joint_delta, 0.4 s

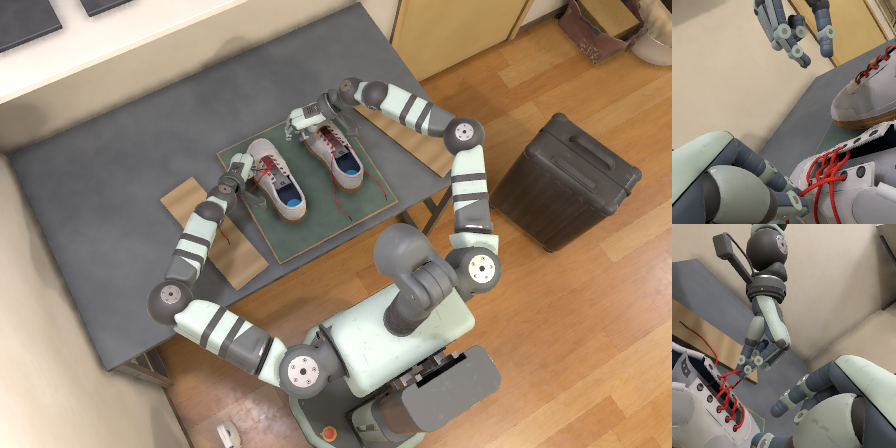R joints 107 33 68 72 24 -41 -95, 602 -71 938, 4 30 -95, 27 91 30, 9, tips 13 24 105, 13 54 105, 5 37 62, -8 34 56. L joints 99 39 69 93 19 3 -67, 604 54 872, 13 -35 -93, -78 54 -31, 0, tips 12 -36 106, 14 -43 106, 5 -37 56, -8 -35 50. Torso joints 639. Base. Camera -30 280 2260, 27 -23 -94, -51 -86 6

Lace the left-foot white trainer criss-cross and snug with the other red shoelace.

R499500500501499501500501t500499500i500500500m500500500r500500500 L485508526542531578567500t501490497i501509497m500500500r500500500
